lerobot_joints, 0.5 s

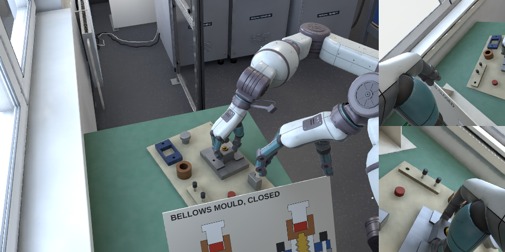R joints 129 42 -84 106 -103 64 -149, 773 -37 72, -3 0 -100, 80 60 -2, 23, tips 21 27 153, 22 86 155, 9 56 79. L joints 151 64 -70 120 90 -101 55, 603 273 344, 0 0 -100, -100 0 0, 119, tips 21 14 152, 30 -130 154, 6 -130 154. Torso joints 276. Camera 728 901 998, 13 -75 -65, -99 -14 -4
{"right_j1.pos": 128.8, "right_j2.pos": 42.0, "right_j3.pos": -84.4, "right_j4.pos": 106.3, "right_j5.pos": -102.8, "right_j6.pos": 64.4, "right_j7.pos": -149.3, "right_grip.pos": 19, "right_thumb_x.pos": 21.0, "right_thumb_y.pos": 27.2, "right_thumb_z.pos": 153.2, "right_index_x.pos": 22.4, "right_index_y.pos": 85.8, "right_index_z.pos": 154.6, "right_middle_x.pos": 9.0, "right_middle_y.pos": 55.8, "right_middle_z.pos": 78.9, "left_j1.pos": 150.7, "left_j2.pos": 64.3, "left_j3.pos": -69.6, "left_j4.pos": 120.0, "left_j5.pos": 89.8, "left_j6.pos": -100.5, "left_j7.pos": 54.7, "left_grip.pos": 100, "left_thumb_x.pos": 21.5, "left_thumb_y.pos": 13.6, "left_thumb_z.pos": 151.9, "left_index_x.pos": 29.9, "left_index_y.pos": -129.6, "left_index_z.pos": 153.6, "left_middle_x.pos": 5.8, "left_middle_y.pos": -130.1, "left_middle_z.pos": 154.5, "t1.pos": 276.4}

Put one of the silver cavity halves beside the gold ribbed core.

{"right_j1.pos": 128.9, "right_j2.pos": 42.2, "right_j3.pos": -84.2, "right_j4.pos": 106.0, "right_j5.pos": -102.4, "right_j6.pos": 64.5, "right_j7.pos": -149.9, "right_grip.pos": 7, "right_thumb_x.pos": 23.0, "right_thumb_y.pos": 42.2, "right_thumb_z.pos": 150.2, "right_index_x.pos": 24.4, "right_index_y.pos": 70.8, "right_index_z.pos": 151.6, "right_middle_x.pos": 9.0, "right_middle_y.pos": 55.8, "right_middle_z.pos": 78.9, "left_j1.pos": 150.7, "left_j2.pos": 64.3, "left_j3.pos": -69.5, "left_j4.pos": 120.0, "left_j5.pos": 89.8, "left_j6.pos": -100.6, "left_j7.pos": 54.8, "left_grip.pos": 100, "left_thumb_x.pos": 21.5, "left_thumb_y.pos": 13.6, "left_thumb_z.pos": 151.9, "left_index_x.pos": 29.9, "left_index_y.pos": -129.6, "left_index_z.pos": 153.6, "left_middle_x.pos": 5.8, "left_middle_y.pos": -130.1, "left_middle_z.pos": 154.5, "t1.pos": 276.4}
